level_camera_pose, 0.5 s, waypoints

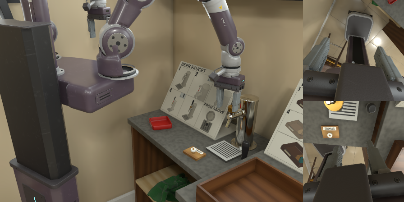R 272 427 947, 0 100 0, 75 -1 -67, 52. L -229 213 1258, 0 100 0, 83 0 -55, 94. Base. Camera 674, -1 39 92, 100 2 0
R568607487500600500575499433052 L443553564500600500583500445094 B500500500

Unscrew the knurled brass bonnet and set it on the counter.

R571593496500600499523499403052
